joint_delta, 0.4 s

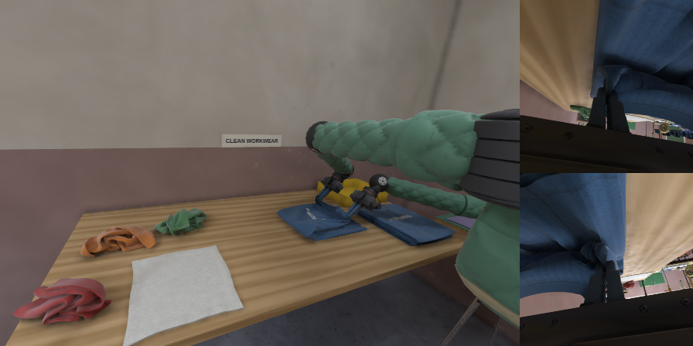R joints 35 46 -50 114 85 -62 136, 656 -88 77, 0 73 -68, -100 -1 -1, 4. L joints 87 -5 -117 59 82 -105 -26, 861 -81 79, 0 70 -72, -100 0 0, 4. Torso joints 735. Base. Camera -50 702 531, 87 -40 -28, -40 -91 7

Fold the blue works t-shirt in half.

R487526505491512495471496 L480468506454497521493496 T498 B500500500
